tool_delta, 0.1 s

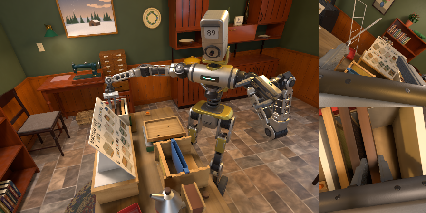R -394 663 1134, 8 92 -38, -97 -1 -23, 24. L 343 338 630, -92 7 -38, -38 -39 84, 110. Base. Camera 826, -3 51 86, 100 5 0

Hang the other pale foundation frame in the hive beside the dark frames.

R505500489 L500500500 B500500500
